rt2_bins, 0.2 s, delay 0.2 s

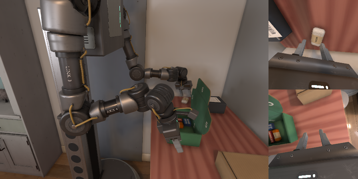R 414 -238 128, 41 8 -91, -3 -99 -10, 40. L 566 364 61, 35 21 -91, -86 45 -23, 49. Base. Camera 305 -663 513, -12 92 -38, 99 14 0

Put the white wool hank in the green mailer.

0 128 128 128 128 128 128 161 129 130 124 128 128 131 104 128 128 128
